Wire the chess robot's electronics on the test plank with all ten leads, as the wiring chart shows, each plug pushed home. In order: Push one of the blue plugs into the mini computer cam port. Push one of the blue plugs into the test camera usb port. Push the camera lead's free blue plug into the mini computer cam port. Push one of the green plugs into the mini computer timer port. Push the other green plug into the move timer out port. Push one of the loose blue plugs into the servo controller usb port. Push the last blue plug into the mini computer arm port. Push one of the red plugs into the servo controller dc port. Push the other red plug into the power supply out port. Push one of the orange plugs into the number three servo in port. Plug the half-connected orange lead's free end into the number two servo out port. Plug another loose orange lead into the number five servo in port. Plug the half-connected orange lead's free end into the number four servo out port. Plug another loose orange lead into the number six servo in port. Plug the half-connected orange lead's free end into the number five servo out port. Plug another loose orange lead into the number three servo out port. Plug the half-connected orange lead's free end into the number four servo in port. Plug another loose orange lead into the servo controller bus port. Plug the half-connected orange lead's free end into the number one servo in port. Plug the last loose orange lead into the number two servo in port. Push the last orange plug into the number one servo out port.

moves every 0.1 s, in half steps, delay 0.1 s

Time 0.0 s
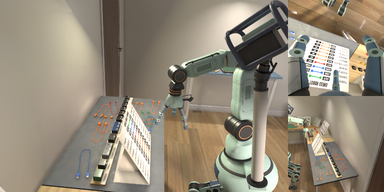C524 R540638482500600500475500403142t500418647i571541647m429541647e624559499

hold
R500496500
R500486500e501488499
R500474500e501474499
R500464500e500462497
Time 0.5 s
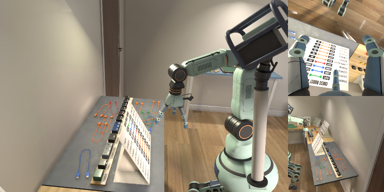C524 R541635482499600500475500403142t500418647i571541647m429541647e624557499

R500456500e500460497
R500450500e501460499
R500452500e501460499
R499458501e500460497
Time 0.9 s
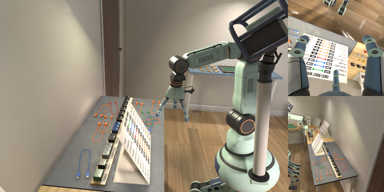C524 R541624482499600500475499403142t500418647i571541647m429541647e625548498

R499458501e499460499
R500458500e501460499
R500456500e501458499
R497458500e500458500
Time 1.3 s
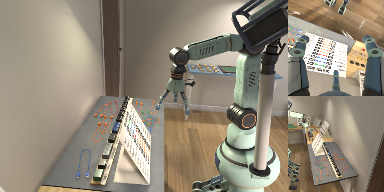C524 R541615482499600500475500403142t500418647i571541647m429541647e625539498

R497462500e499458499
R500460500e501458499
R500458500e503456500
R500456500501500501500e501454499
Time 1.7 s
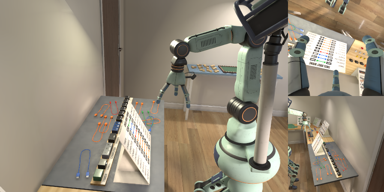C524 R540606482499600500476500403142t500418647i571541647m429541647e625530498

R499460501e501454499
R499460501e500452497
R500466500e497452497
R501474499499500499500e497452497
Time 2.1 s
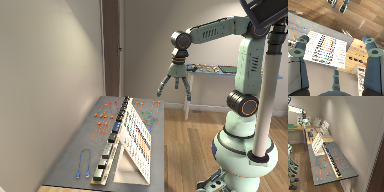C524 R540597483499600500476500403142t500418647i571541647m429541647e625519497

R501488499e497470497
hold
hold
hold
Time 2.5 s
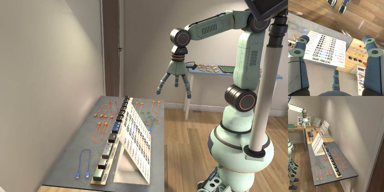C524 R540596482500600500476500403142t500418647i571541647m429541647e624516497

hold
hold
E503504
E518524
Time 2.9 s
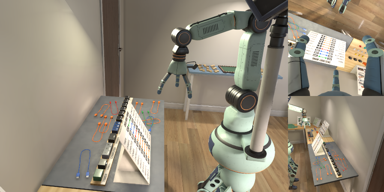C524 R540596482499600500476500403142t500418647i571541647m429541647e624516497

E540553
E560579
E567588
E556573
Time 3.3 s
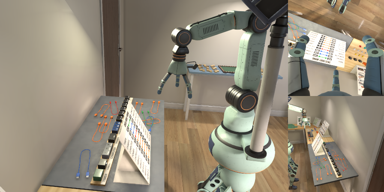C524 R540596482499600500476500403142t500418647i571541647m429541647e624516497

R500500500
hold
hold
hold
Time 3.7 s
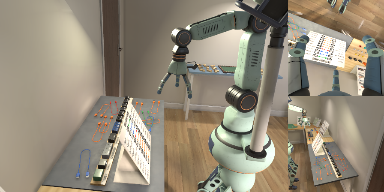C524 R540596482499600500476500403142t500418647i571541647m429541647e624516497

hold
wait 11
R500470500t500509500i492495500m508495500
R500446500t500512500i490494500m510494500
R500460500t500511500i490495500m510495500
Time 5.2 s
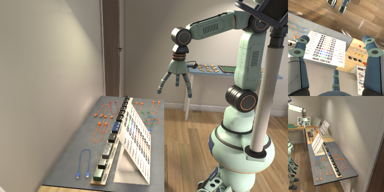C524 R540591482499600500476500403137t500423647i566538647m434538647e625516497

Rt500508499i491495499m509495499
Rt500506500i491495500m509495500
Rt500505500i491494500m509494500
Rt500506500i490494500m510494500
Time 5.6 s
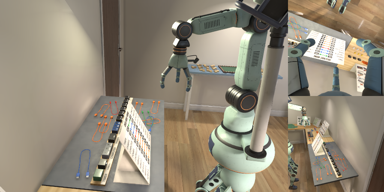C524 R540588482499600500476500403111t500434647i554531647m446531647e625516497

R500498500t500507500i490494500m510494500 B501500500
Rt500508500i490495500m510495500 B507500503
Rt500508500i490494498m510494498 B519500508
Rt500508500i490494494m510494494 B533500515
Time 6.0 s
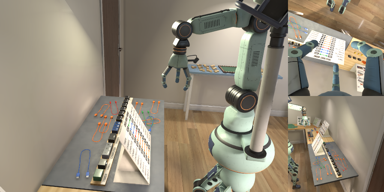C524 R540588482499600500476500403088t500443647i543525647m457525647e622516498

Rt500508500i490494490m510494490 B545500520
Rt500508500i489494488m511494488 B555500523
Rt500512494i490494491m510494491 B560500525
Rt500512491i490494495m510494495 B562500527
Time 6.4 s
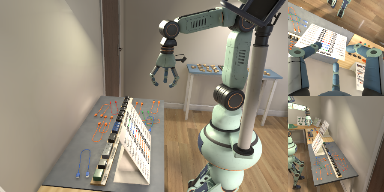C524 R520588482499600500482500402060t500453647i529517635m471517635e600516503

Rt500512489 B560500526
Rt500512491 B555500524
R502500499t500509494i498499500m502499500 B547500521
Rt500507497 B537500516
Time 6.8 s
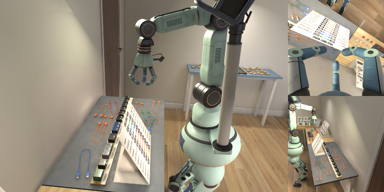C524 R496588480499600500490500401036t500470634i521512632m479512632e576516507

Rt500505499 B524500510
Rt500494503i498499500m502499500 B510500505
Rt500494501i499500500m501500500
Rt500503499
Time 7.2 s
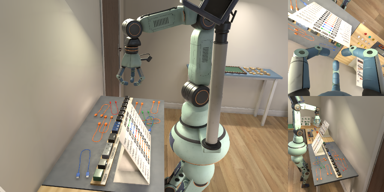C524 R488588479500600500492500400034t500471634i520511632m480511632e570516508

hold
Rt500507499
Rm499500500
Ri501500500
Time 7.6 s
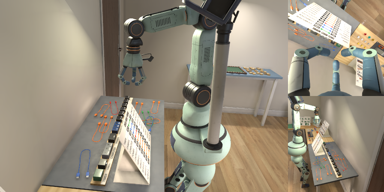C524 R489588479499600500492500400030t500476632i519511632m481511632e570516508

hold
hold
hold
R485528497498504498500
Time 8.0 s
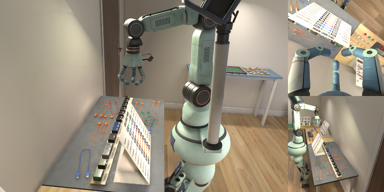C524 R489588479499600500492500400030t500477633i520511632m480511632e570516508

R470558494496508499500
R455582490493512497500
R447594483489514496500
R442602480487516497500
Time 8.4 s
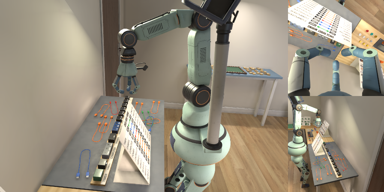C524 R480604476502600494484495401030t500477633i520511632m480512632e558517504

R442600480487518497500
R442600480487520495500
R442602480486522493500
R440602481486522493500
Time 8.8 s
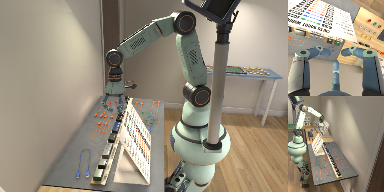C524 R467626471505599484469487406030t500477633i520511632m480511632e537523499

R440600481484522493500
R442600480484522491500
R442600480483524489500
R442602480485524489500
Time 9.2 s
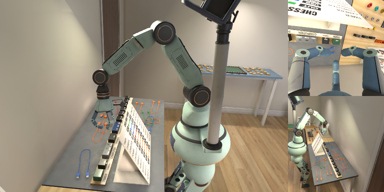C524 R454648467509596472453479414030t500477633i520511632m480511632e516536497

R440602481486522491500
R440600481486520491500
R440602481487520489500
R440604479488518491500
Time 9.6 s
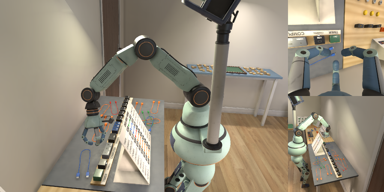C524 R441670462513591461438477425030t500477633i520511632m480511632e497555496

R442602478488516491500
R444602480490516492500
R449602481492514494500
R466586487495508497500
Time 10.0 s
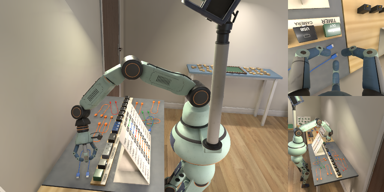C524 R429692458515587454429477433030t500477633i520511632m480511632e485580495

R484568493498504498500
R496538499
hold
hold
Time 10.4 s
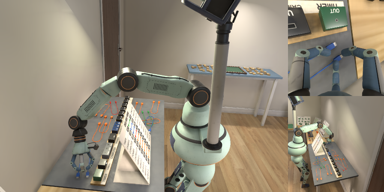C524 R428701457515587452428477435030t500477633i520511632m480511632e482590495

hold
R479506488
R460512478
R467518481
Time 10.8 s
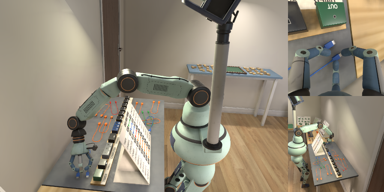C524 R423703455515587453428477435030t500477633i520511632m480511632e481595494

R483518489
R495518497
R500516500
R500508500
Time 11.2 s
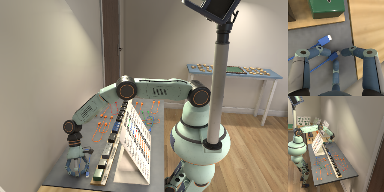C524 R421706454515587453428477435030t500477633i520511632m480511632e481601493

hold
hold
R500504498t500511500i490495500m509495501
Rt500502499i497499499m502499500
R502504500t500504498i494497497m504497498
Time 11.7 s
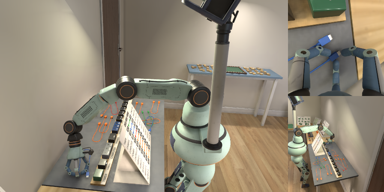C524 R421707454515587452428477435021t500482633i517510633m484510632e481601493

R502504500t500505496i493496495m506495495
Rm507495496
hold
Rt500505498m505494497
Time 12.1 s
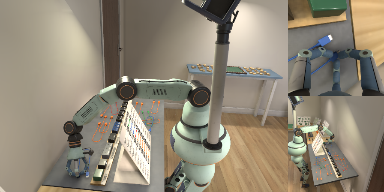C524 R421707454515587453428477435013t500484631i510506628m487511631e481601493

Ri499499500m504493497
R500502500t500504499i501500501m503494498
Rt500504498i500500501m503493497
Ri499500500m504492496
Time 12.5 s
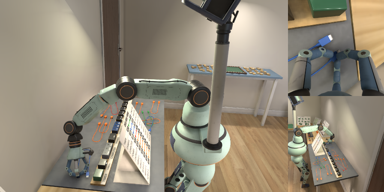C524 R421707454515587452428477435012t500484632i509505628m488511631e481601493

Rt500505497
Rt500506497i498499499m506491495
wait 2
R500472502502502498500t500509496i496497498m508489493
R502444508507508494500t500509495i496497497m509488492
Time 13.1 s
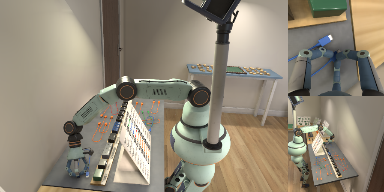C524 R421705454515587453427478435010t500484632i506504628m489511632e481599493

R505438532519522485500i497498498m507489493
R513456557532536476500t500508495i501500500m505489494
R513470567536544477500t500509494i500500501m505488493
R513478567538548479500t500510494i499500500m506487492
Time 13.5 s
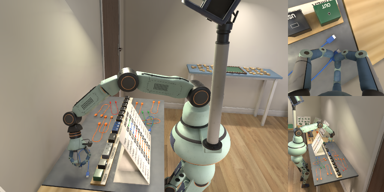C524 R424695464518593466412499453008t500484632i504502626m490511631e483587495

R514484562537552481500i498499499m506486492
R514486560533554484500
R512486561530556487500
R512484561527558486500
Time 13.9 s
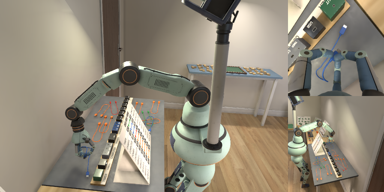C524 R427692478519597482402518494006t500484633i503501626m490511631e484580497

R513486559525558482500
R515486558522558479500t500507495i504502502m502488495
R520486553519554473500t500505497i506504504m499491498
R525486548520552469500
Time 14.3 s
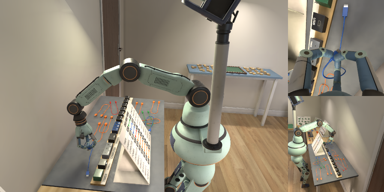C524 R430688491528595487413531538009t500484633i505503627m489511632e484580502

R534486540523550464500t500506496i503502502m501490496
R542486530522546460500i500500499m505490495
R550486521525542457500t500507495i498498498m507490493
R555488516529538456500t500508495i497498498m509490492
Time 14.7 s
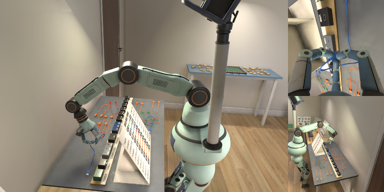C524 R440685498550586489443542571012t500484633i507504628m486509633e482586505

R562498511533536458500i496498498m510489491
R563512508534532459500t500509494i496498498m512488490
R540532505522518472500
R517548502509506488500t500510494m510488490
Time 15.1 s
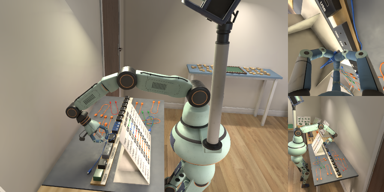C524 R452687500569572493472536589007t500484633i503502626m488510632e481594505

R504536499t500508495i501501501m506488492
Rt500506496i505503503m501490496
Rt500505497i506503504m500491497
Rm500491497
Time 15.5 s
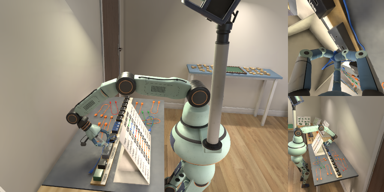C524 R453691500571571493473535589010t500484633i506504628m488510632e480599505

hold
hold
hold
hold
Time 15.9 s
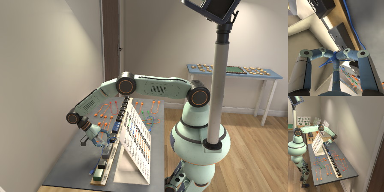C524 R453691500570571493473536589013t500484633i509505629m486509633e480599505

R493508497496494501500
R488514494495490503500
R493516495497492503500
R498510500
